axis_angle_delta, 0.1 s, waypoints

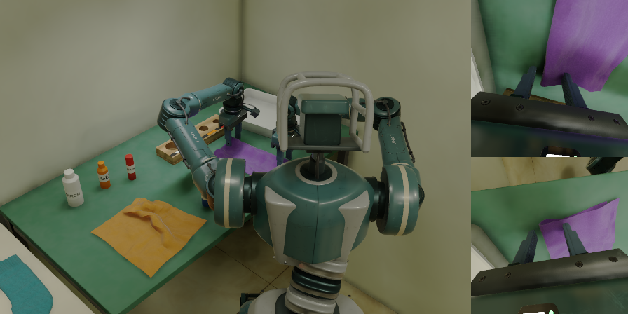R 443 63 25, 0 0 -100, -85 53 0, 46. L 556 247 26, 1 0 -100, -85 53 -1, 46. Base. Camera -979 115 1073, 80 7 -59, 8 -100 -1

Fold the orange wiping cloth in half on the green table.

right position: 0.0 0.0 0.0; rotation: 0.01 0.00 1.00 0.4
left position: 0.0 -0.1 0.1; rotation: 0.08 0.80 -0.59 0.2
base: 0.0 0.0 0.0
